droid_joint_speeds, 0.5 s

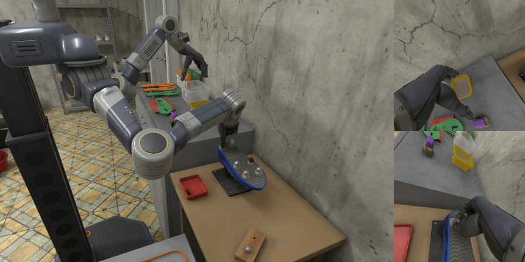R joints 70 68 -81 85 92 -69 -44, 502 -302 160, 0 0 -100, 61 79 0, 4, tips 16 33 124, 16 59 125, 7 45 62, -10 43 56, -22 42 51. L joints -64 76 41 82 -62 -97 -1, 521 -50 363, 0 0 -100, -100 0 0, 96, tips 15 12 123, 21 -106 124, 4 -106 125, -13 -107 122, -28 -104 102. Torso joints 602. Base. Camera 23 -895 608, 46 76 -47, 86 -52 0

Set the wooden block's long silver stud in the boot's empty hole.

[0.00, -0.01, 0.00, 0.00, -0.01, 0.01, 0.00, 0.90, -0.002, -0.029, 0.006, -0.003, 0.029, 0.007, 0.000, 0.000, 0.000, 0.000, 0.000, 0.000, 0.000, 0.000, 0.000, 0.00, 0.00, 0.00, 0.00, 0.00, 0.00, 0.00, 0.00, 0.000, 0.000, 0.000, 0.000, 0.000, 0.000, 0.000, 0.000, 0.000, 0.000, 0.000, 0.000, 0.000, 0.000, 0.000, 0.000, 0.000, 0.000, 0.000]
